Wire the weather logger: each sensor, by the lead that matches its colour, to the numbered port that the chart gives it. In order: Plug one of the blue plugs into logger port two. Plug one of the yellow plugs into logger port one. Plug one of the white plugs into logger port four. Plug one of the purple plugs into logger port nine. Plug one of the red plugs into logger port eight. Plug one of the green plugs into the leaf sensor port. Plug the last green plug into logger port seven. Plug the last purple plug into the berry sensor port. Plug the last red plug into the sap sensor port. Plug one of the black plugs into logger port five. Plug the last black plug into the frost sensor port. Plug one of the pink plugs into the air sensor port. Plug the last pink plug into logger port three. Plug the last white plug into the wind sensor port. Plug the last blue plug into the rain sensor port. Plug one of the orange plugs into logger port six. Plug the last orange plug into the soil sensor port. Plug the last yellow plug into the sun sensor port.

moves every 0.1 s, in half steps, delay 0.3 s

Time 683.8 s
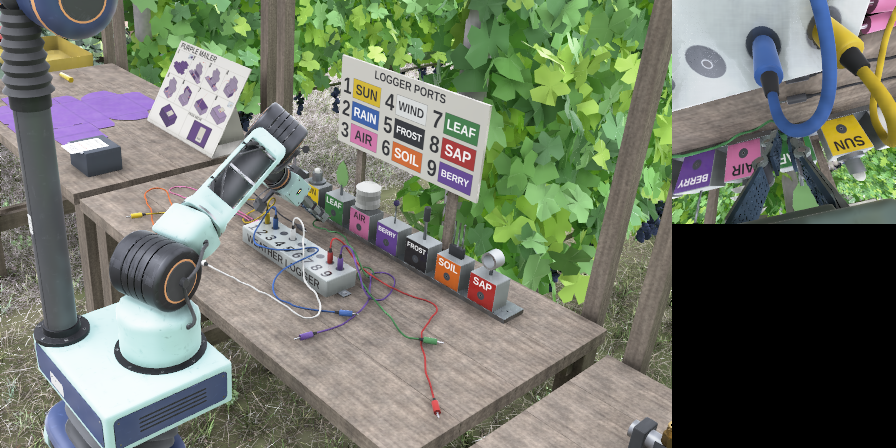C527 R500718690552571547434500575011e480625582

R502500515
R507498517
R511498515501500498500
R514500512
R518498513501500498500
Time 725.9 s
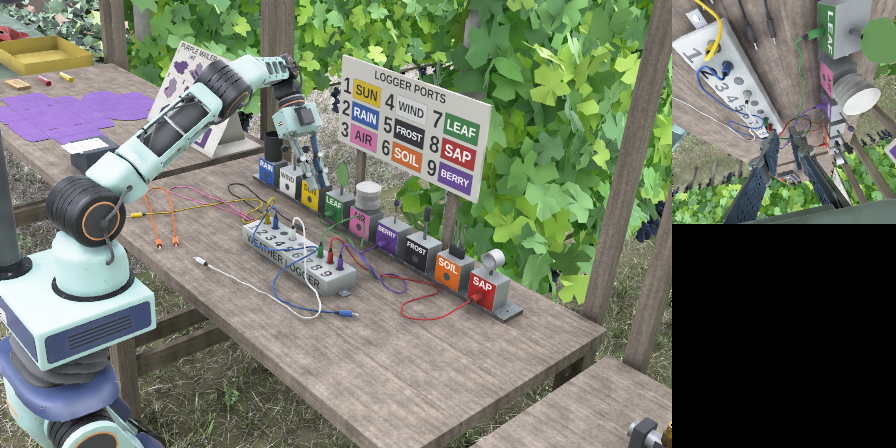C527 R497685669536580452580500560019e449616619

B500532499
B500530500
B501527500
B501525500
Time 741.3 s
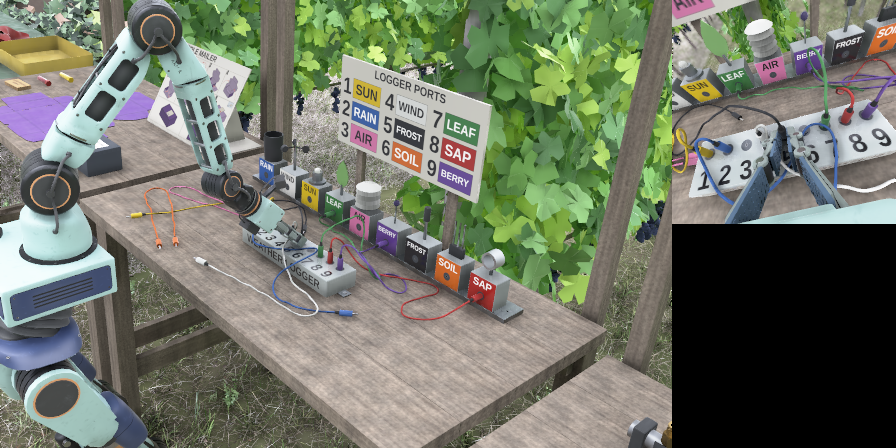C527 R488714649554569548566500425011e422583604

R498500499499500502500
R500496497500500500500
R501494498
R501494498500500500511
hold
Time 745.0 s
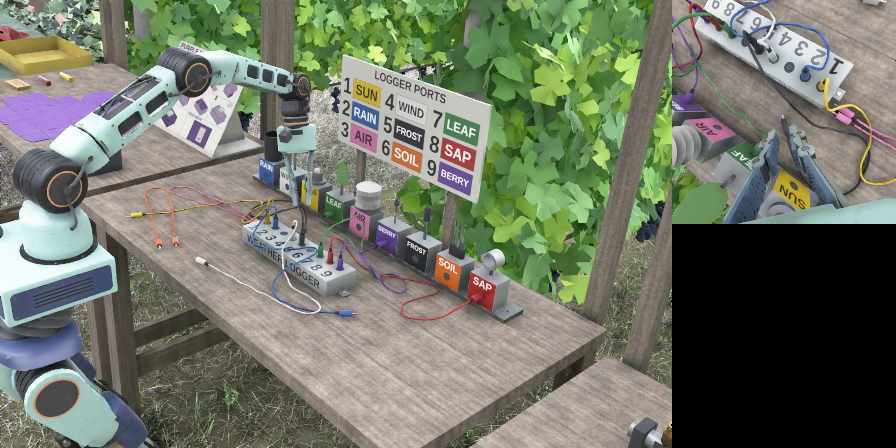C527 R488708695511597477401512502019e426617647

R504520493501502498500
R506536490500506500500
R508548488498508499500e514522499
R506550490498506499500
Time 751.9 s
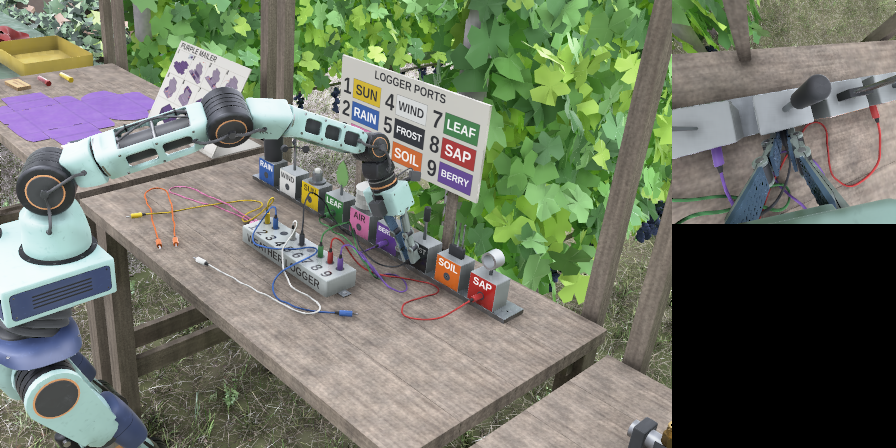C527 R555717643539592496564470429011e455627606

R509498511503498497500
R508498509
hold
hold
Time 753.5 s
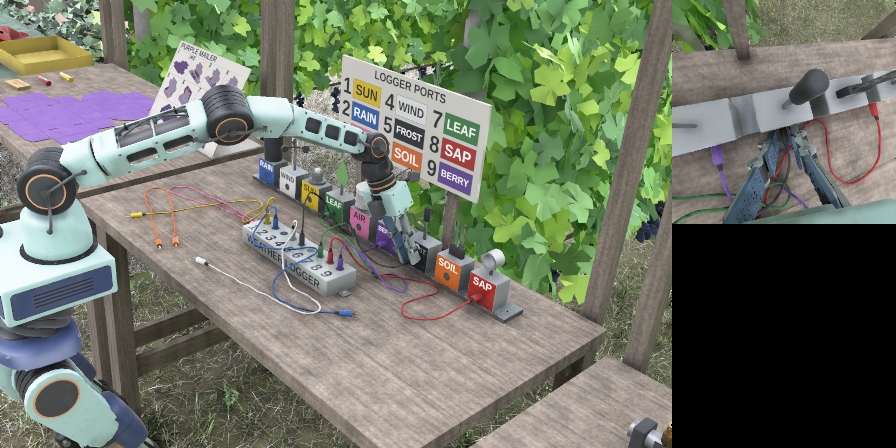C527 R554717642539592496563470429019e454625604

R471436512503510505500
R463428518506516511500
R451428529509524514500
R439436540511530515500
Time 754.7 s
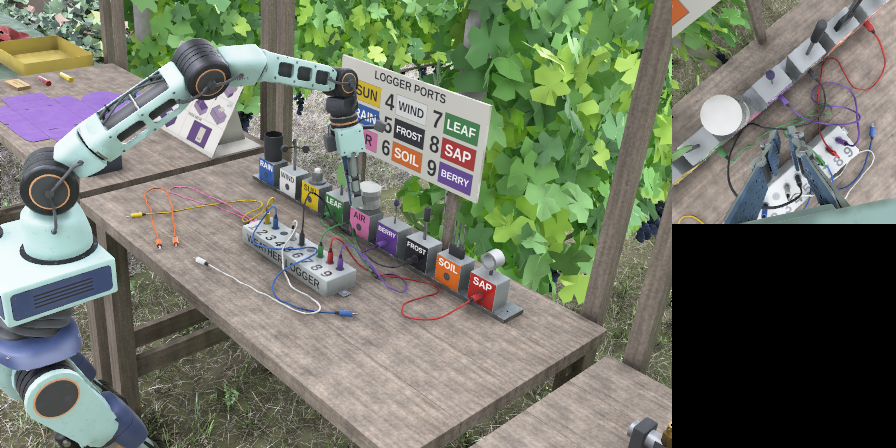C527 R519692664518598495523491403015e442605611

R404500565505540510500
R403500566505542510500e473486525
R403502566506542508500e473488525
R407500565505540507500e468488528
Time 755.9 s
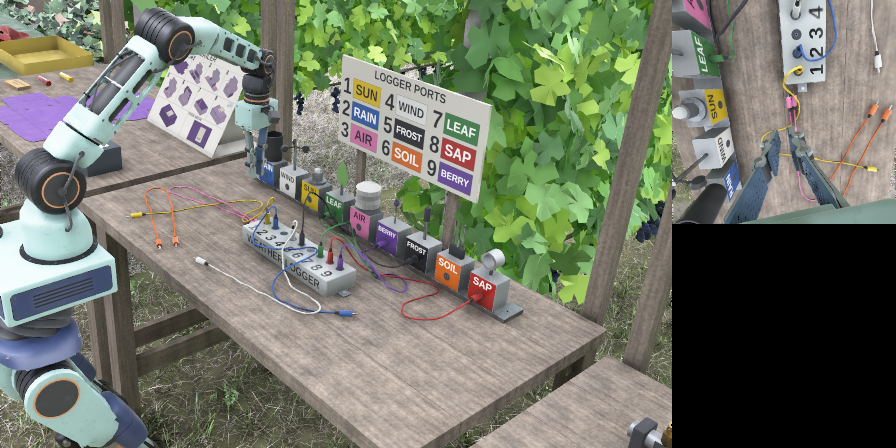C527 R456695706498600502436500424015e421595631

R477542517505518504500
R485528508503510503500
R493514502
R499502502
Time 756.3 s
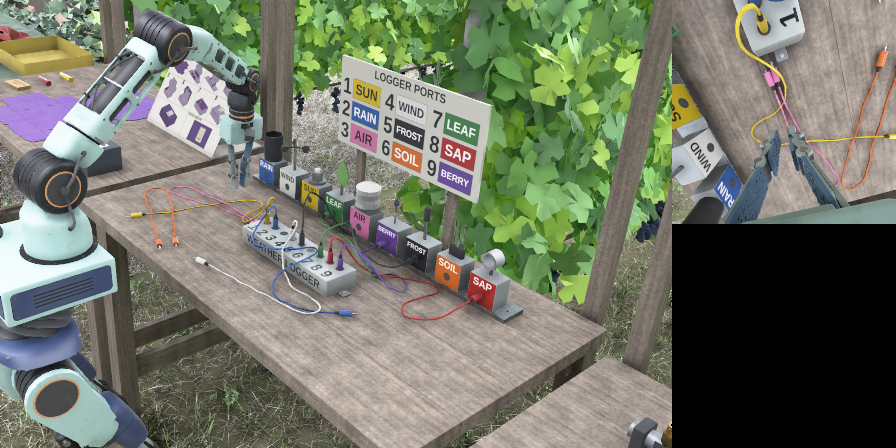C527 R445708713494600507419500441015e418597636

hold
hold
R499506504
R496514507
R491526513
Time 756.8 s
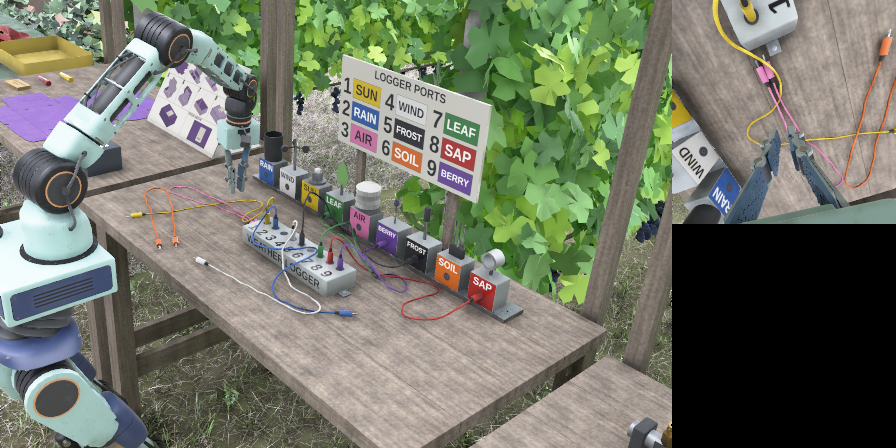C527 R444710714494599508418500443015e418598637

R486534519
R486540522
R490540518503502500500
R494536510
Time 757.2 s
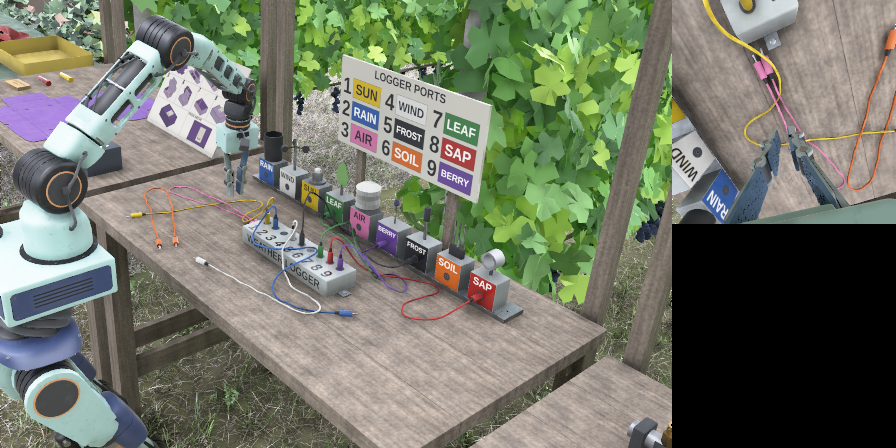C527 R442715716494599508418500443015e418600639

R496530505
R499522502
R500516500
R500510500
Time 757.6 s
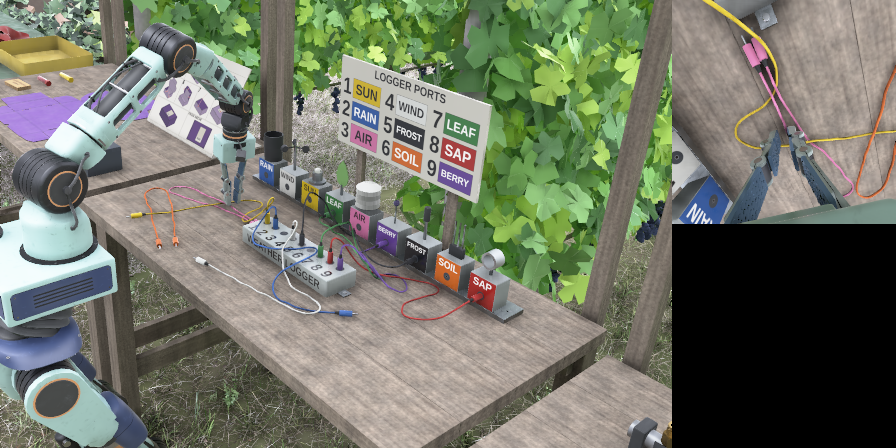C527 R440723719494599509417500444015e419605644

R500508500
R501506498500500500485
hold
hold
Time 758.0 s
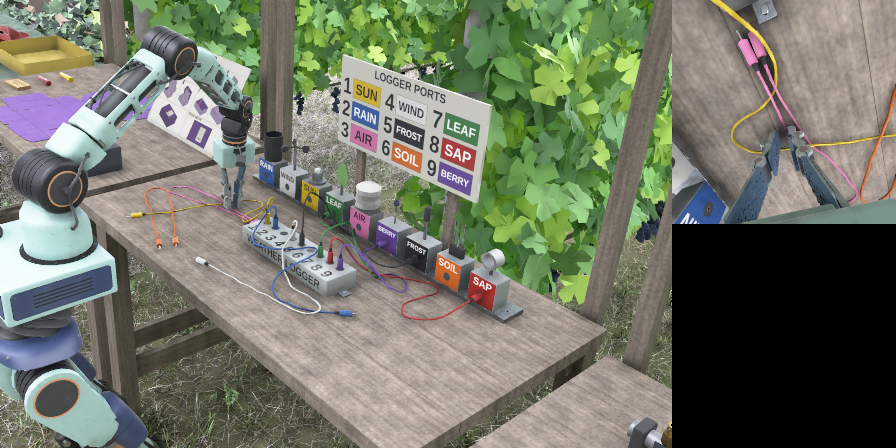C527 R440726719494599510417500444015e419607645

hold
R500502500
hold
hold
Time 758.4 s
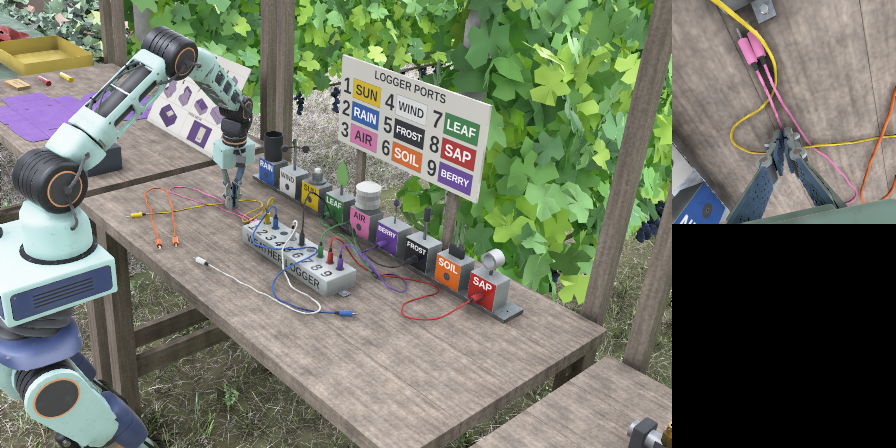C527 R440726719494599510417500444003e419607645

hold
R503494500
R504482501
R507464501e502488489
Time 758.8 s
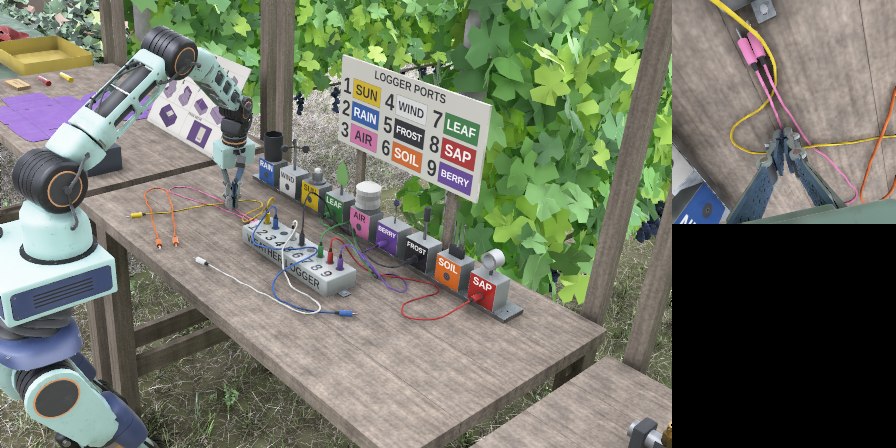C527 R440726719494599510417500444003e419607645

R508450499e502482483
R511438502
R510432504
R511434502
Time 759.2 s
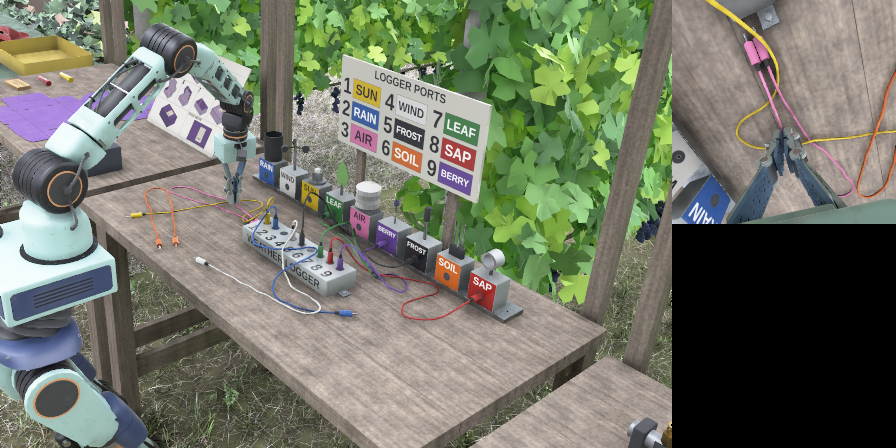C527 R441720719494599510417501444003e419605643

R513436501499498502500
R523446501499496502500
R533460505500494500500
R543480508500490500500
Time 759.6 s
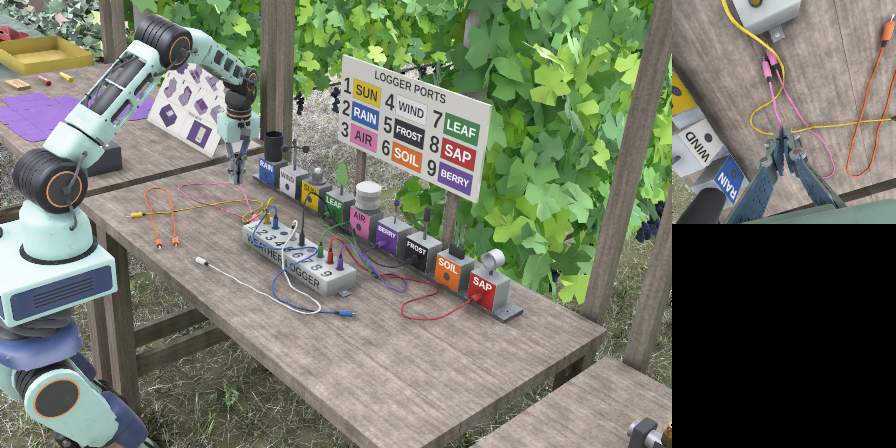C527 R444706720494599510417501444003e418600640

R548500512500488500500
R542518515500490500500
R531532516498492499500
R510546519500494497500
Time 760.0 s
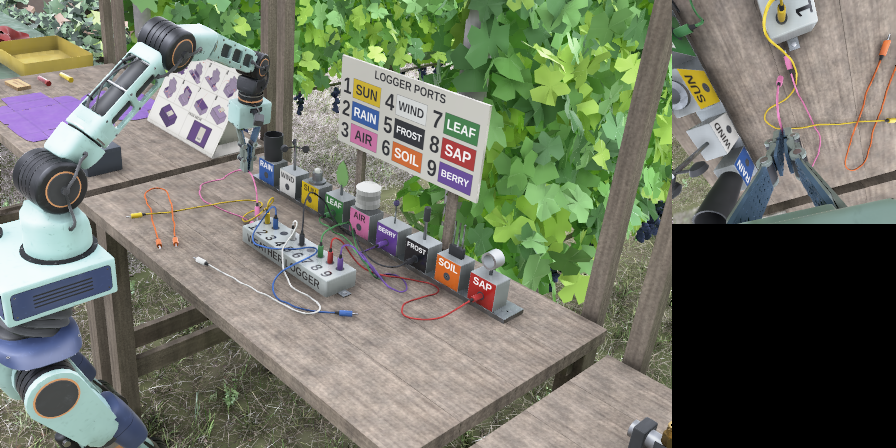C527 R451699721493599509421500439003e419601639

R493556520
R484560521
R482562521e506534518
R482558521e506534518
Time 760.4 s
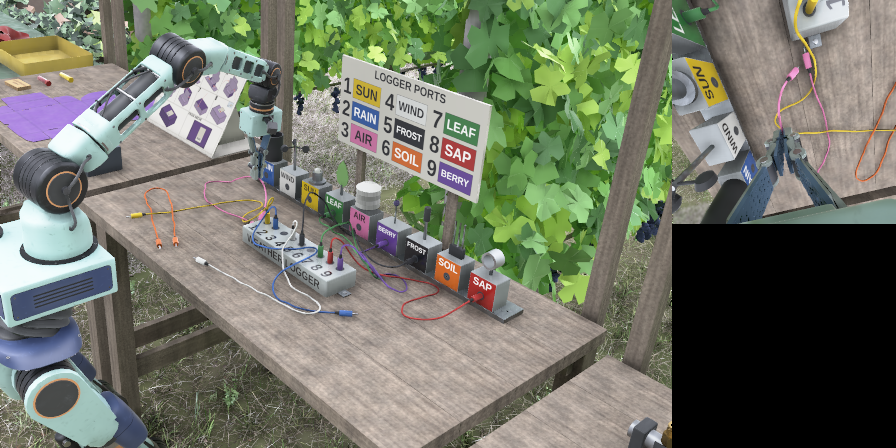C527 R456707725493599508425500434003e423610644

R486550519
R488536514
R492524506502500501519
R497510503
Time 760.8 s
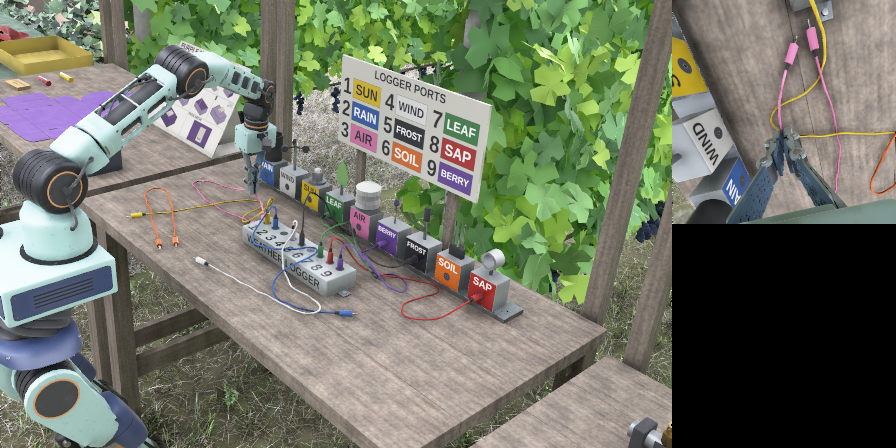C527 R452720729493599508424500435003e424617649

R500504500500500500500
hold
hold
hold
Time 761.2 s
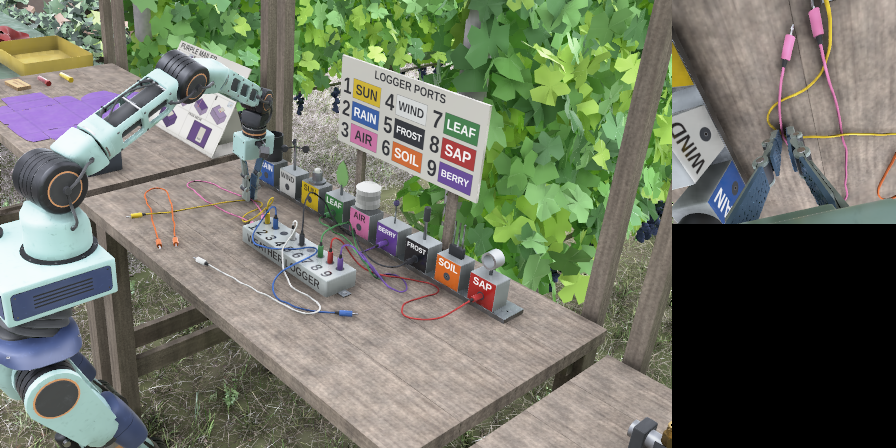C527 R451724731493599509424500435017e424621651

R500498500
R500490500
R500480500
R500462500
R500448500
R500442500
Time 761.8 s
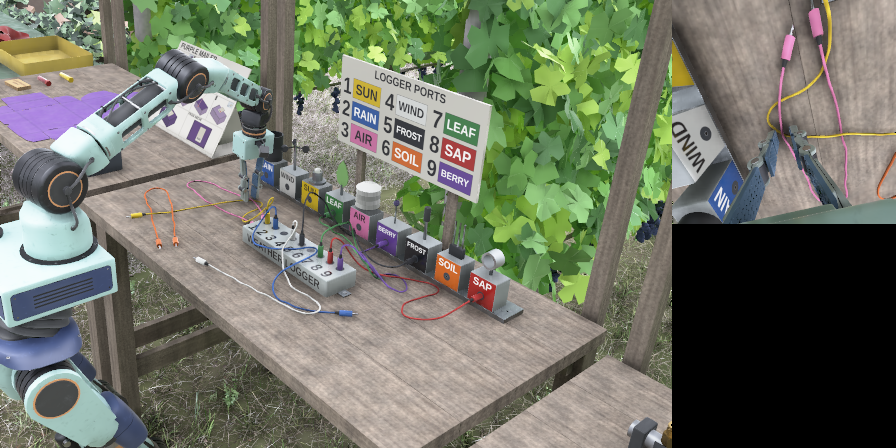C527 R451723731493599508424500434022e424620651

R500444500
R500458500
R500472500
R500490500
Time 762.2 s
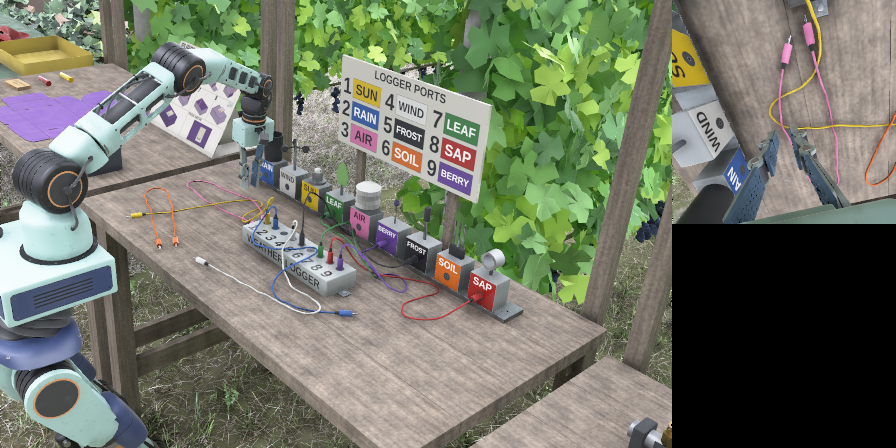C527 R451713731493599509424500435022e422615649

R500498500
hold
R500500500
R501500498500500500506
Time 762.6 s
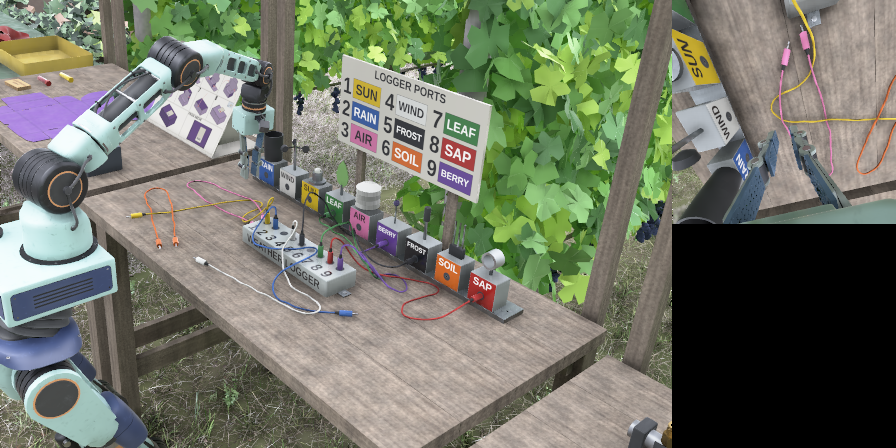C527 R451706731493599508424500435022e421613648

R504502493496504499500
R509502484490510496500
R516504469482520493500
R522506456477528490500
R527510441469536487500
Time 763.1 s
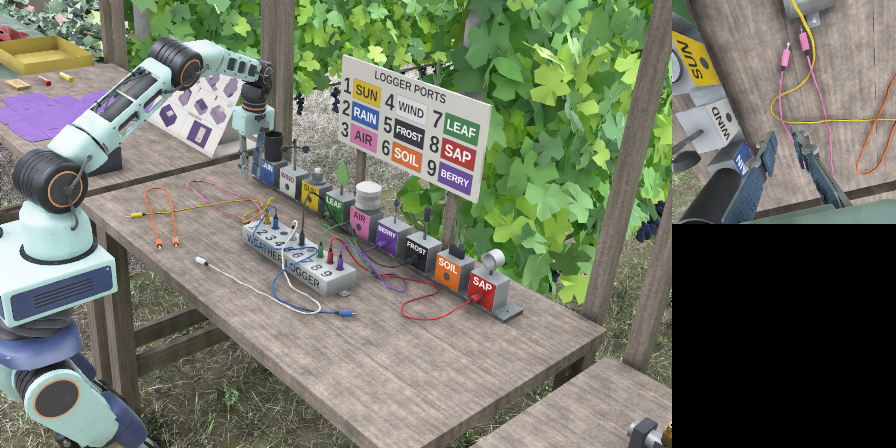C527 R451707730493599507424500435028e421613648

R532510433465540483500
R530508438468536482500
R525506447472530484500
R519506463479522487500
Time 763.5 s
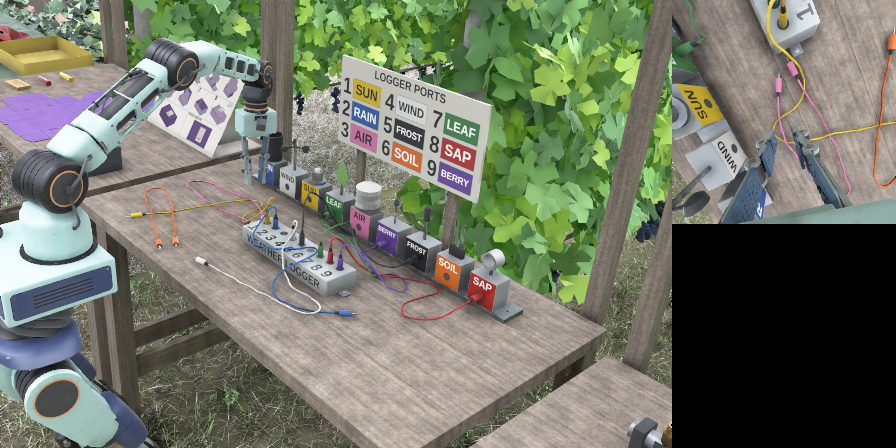C527 R456708721500600491412496453028e418615652

R511504478487514491500
R505500488
R500500497498502499500
hold
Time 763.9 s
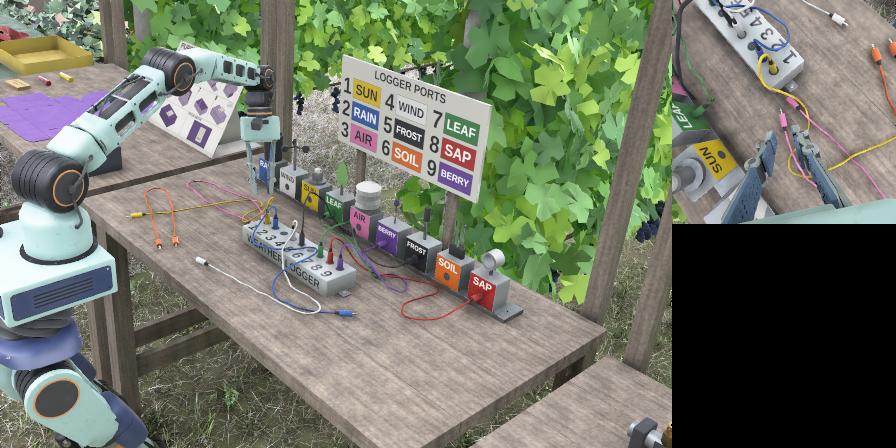C527 R462709709507595470403499475028e416620656

hold
hold
R501508496
R502518491
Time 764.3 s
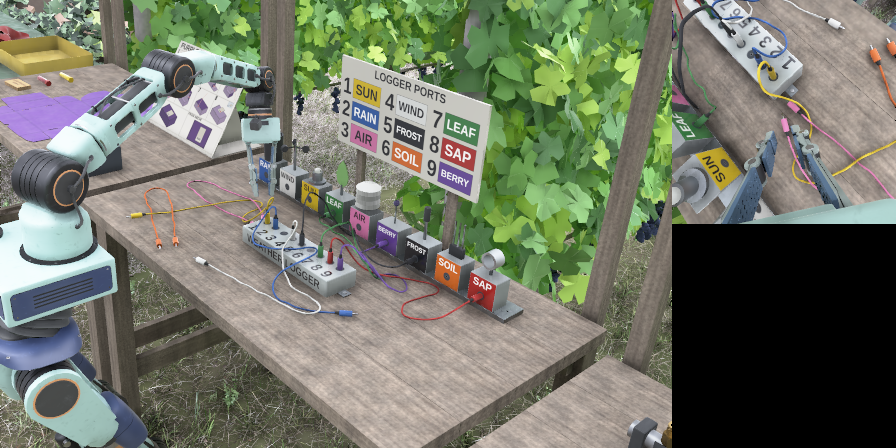C527 R462710708508594467402501478028e415621657

R502532486499500502500
R503542484e514508496
R503548484
R502544489500502500500
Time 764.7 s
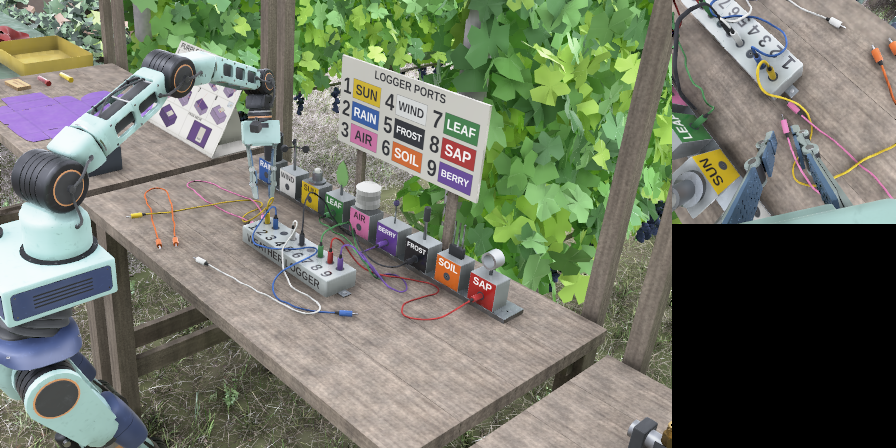C527 R463712707508594467402500478028e416621657

R500534494
R501524498
R500514500
R500508500500500500472
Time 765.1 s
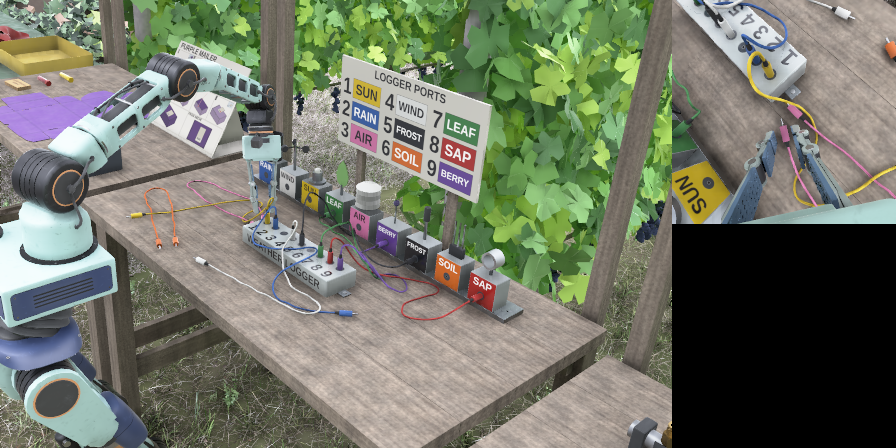C527 R463721704507594466402500479028e418623656

hold
hold
hold
hold
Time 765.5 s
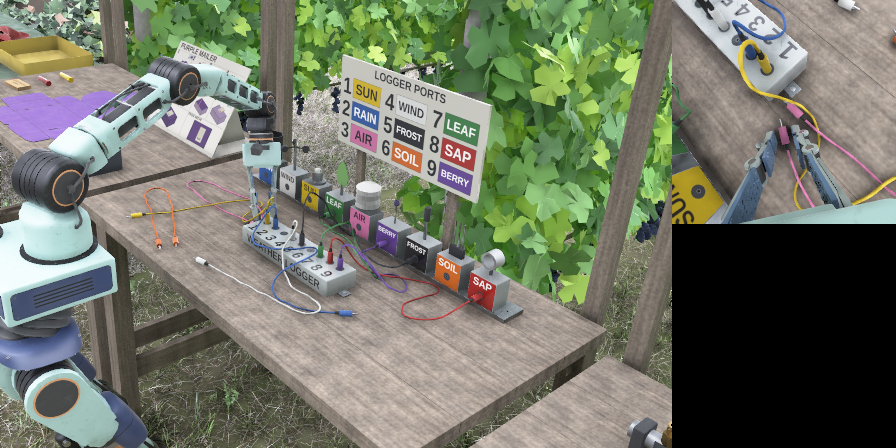C527 R463725704507594466402500479025e418625657

hold
hold
R500492500500498500500
R501482498500496500500
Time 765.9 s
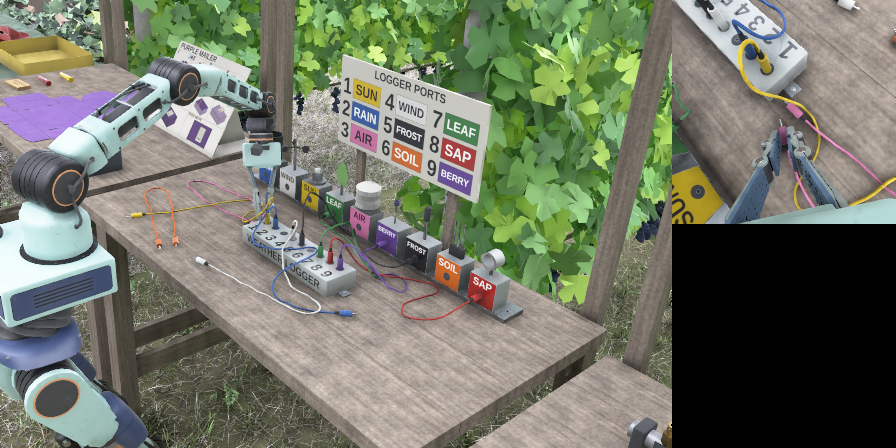C527 R463725704507594466402500479012e418625657

R505468497499488502500
R512456492499476504500
R523446486499460504500
R534442479498446506500
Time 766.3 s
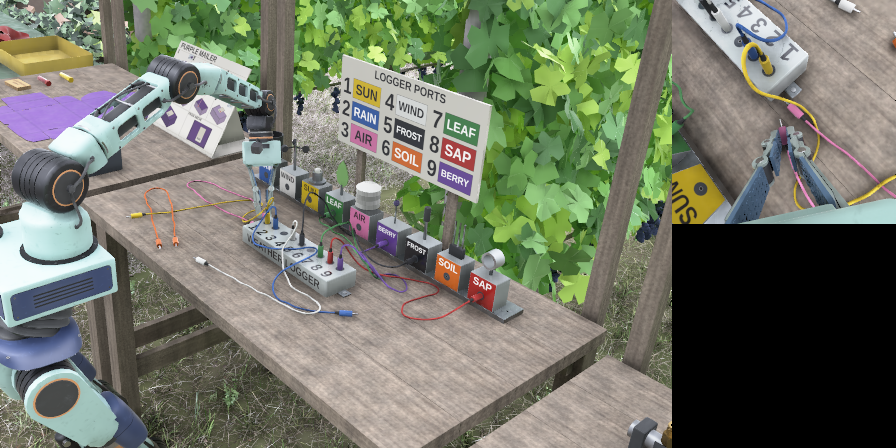C527 R463723704508594466403500478011e418624657

R545452473495436509500
R556464466493428508500
R564478460493424508500e522458450
R566490457492424506500
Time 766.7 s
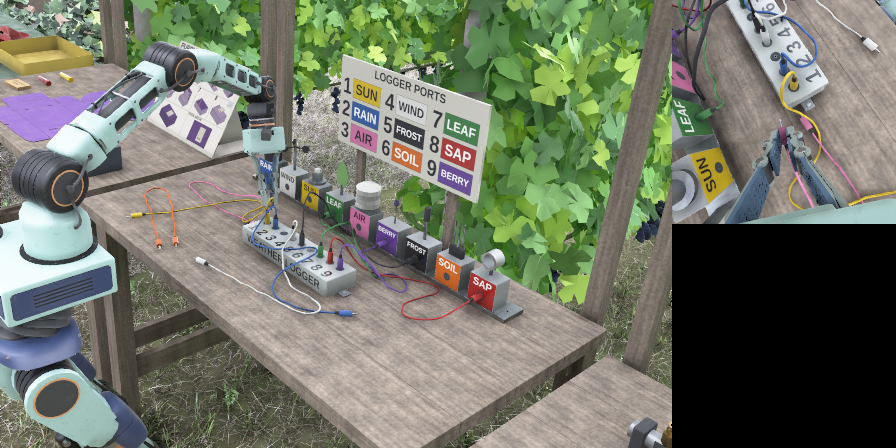C527 R468712701514594468413496451011e418615652

R573498452490422505500
R573500452490422502500
R573498455490422502500
R572500457489424501500
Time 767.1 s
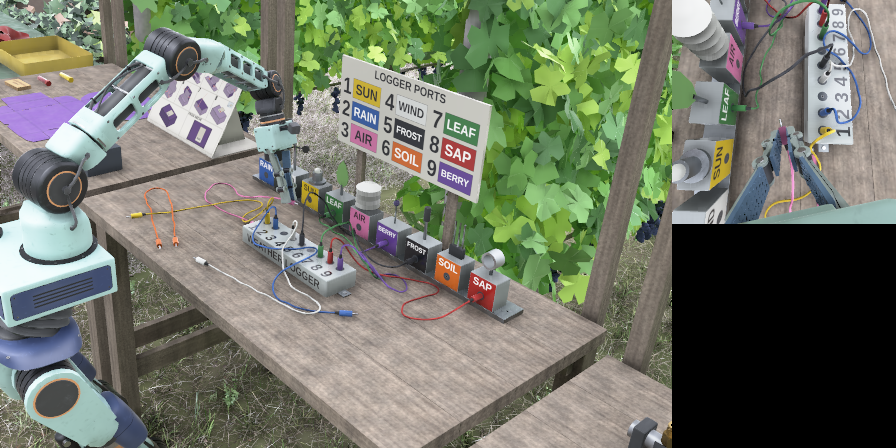C527 R482707692525593475453489412011e422606642

R569508457489424498500
R565516459488426495500e529490446
R555526471488434495500e531502455
R547536483488446495500
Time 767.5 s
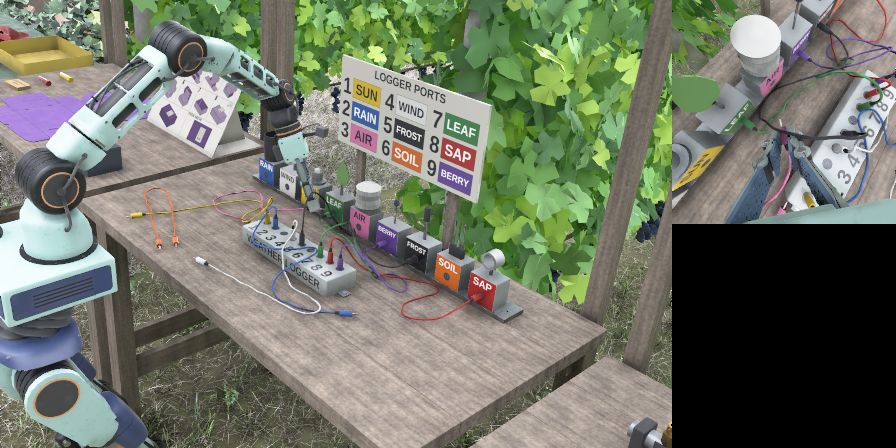C527 R498707683536592485510481402011e427600631

R535538493493462496500
R524534500495476496500
R514526502498488499500
R509516505
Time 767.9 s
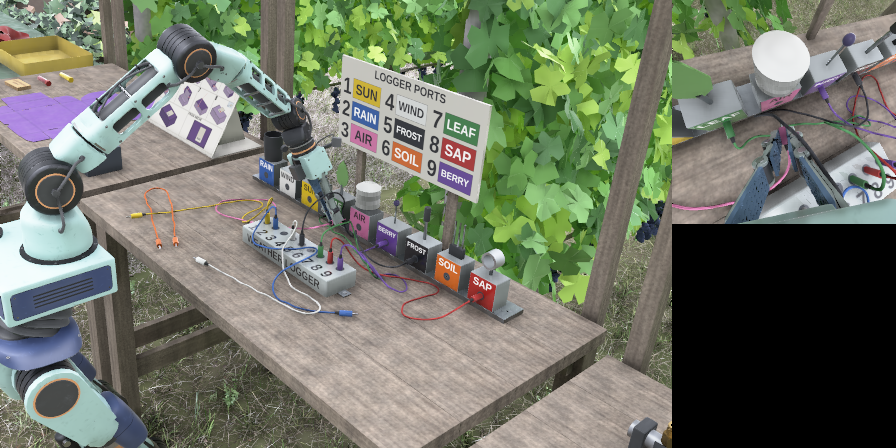C527 R511712676543590497554472421011e434601622

hold
hold
hold
hold
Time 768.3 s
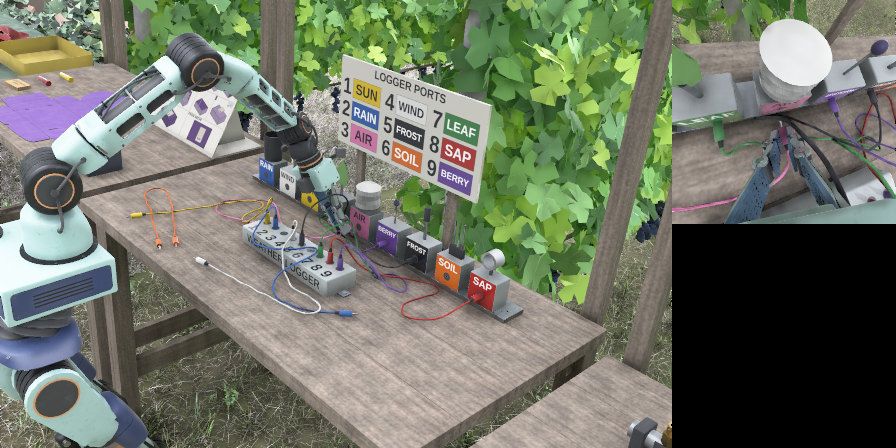C527 R514718676544590501563470428011e437605622

R504498501
R510498501
R514498502501498498500
R517496504
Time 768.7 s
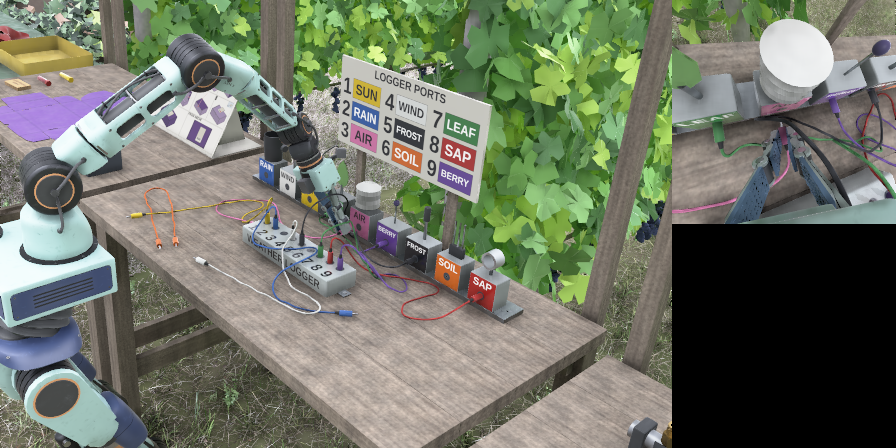C527 R515718676544590501562470428011e437605622

R518496507
R516500512
R517500514500500497500
R518496519504498495500
